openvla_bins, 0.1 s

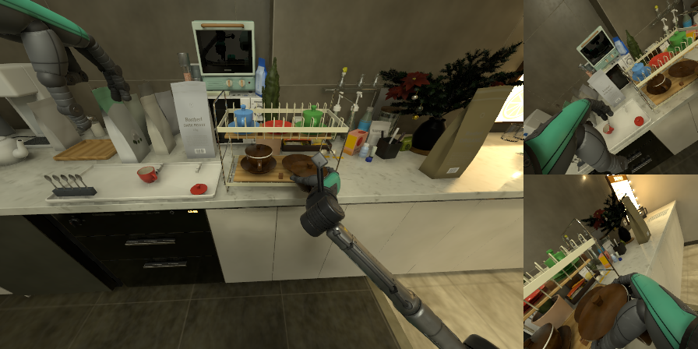R 148 0 531, -31 -22 92, 94 -20 27, 95, tips 15 -10 123, 21 104 124, 3 97 126, -13 98 122, -28 98 105. L -247 -108 270, -1 70 72, 0 72 -70, 76, tips 15 -1 125, 24 -92 125, 7 -92 125, -10 -40 66, -21 -39 60. Base. Head 0 30. Camera 469, 0 -81 -59

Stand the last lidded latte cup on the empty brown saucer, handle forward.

128 119 141 131 130 127 214 128 128 128 128 128 128 128 128 128 128 128 128 128 128 128 128 128 128 128 128 128 203 128 128 128 128 128 128 128 128 128 128 128 128 128 128 128 128 128 128 128 128
